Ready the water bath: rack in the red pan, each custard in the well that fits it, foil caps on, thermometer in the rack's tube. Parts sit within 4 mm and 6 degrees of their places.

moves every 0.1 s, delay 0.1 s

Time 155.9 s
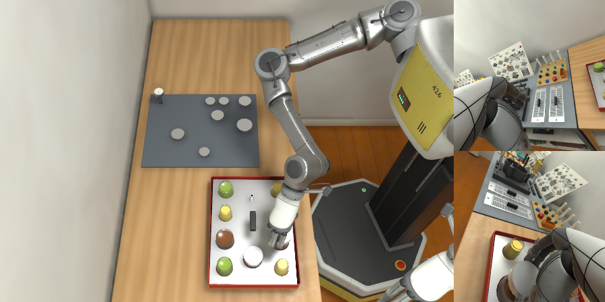C557 R540793369500600500450500413053t513516634i526584635m507584635r489547560e535733479 L594728309500600500586500551104t509510633i525388635m506387635r489387631e699659306

R501512502t500514498
R502509501t500514498
R501507501t500514498
R501506501t500514498
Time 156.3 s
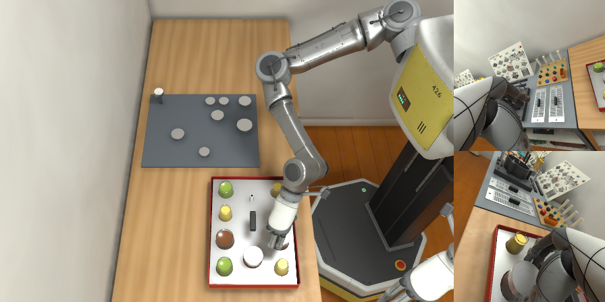C557 R540799370500600500450500413053t513516634i526584635m507584635r489547560e537737479 L594728310500600500586500551104t509510633i525388635m506387635r489387631e699659306

R501506501t500514498e501501498
R501506501t500514498
R500506501t500514498
Rt500514498
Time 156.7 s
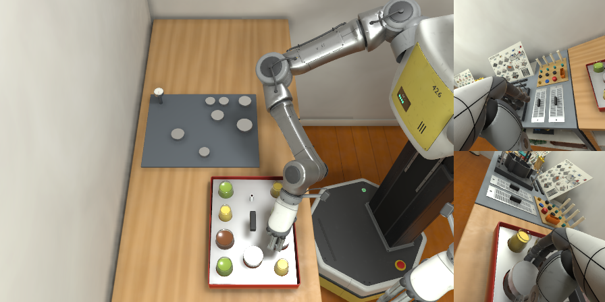C557 R540802370500600500450500413053t513516634i526584635m507584635r489547560e537738479 L594728310500600500586500551104t509510633i525388635m506387635r489387631e699659306

Rt500514498
Rt500514498m500494499
Rt500514498
Rt500510499i499495499m500495499
Rt500504500i500498500m500498500
R501499502t500499500i500501500m500501500
hold
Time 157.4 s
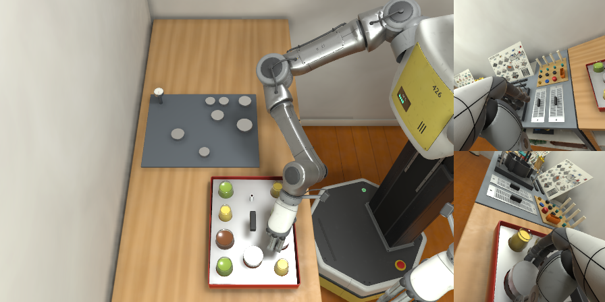C557 R540803369500600500450500413053t513515634i526584635m507584635r489547560e538739479 L594728310500600500586500551104t509510633i525388635m506387635r489387631e699659306

Ri500501500m500501500
R500499501t500499500i500501500m500501500
Rt500497500i500503500m500503500
Rt499494500i500507500m500507500r500499503
R501497501t499492500i500510500m500510500r500499506
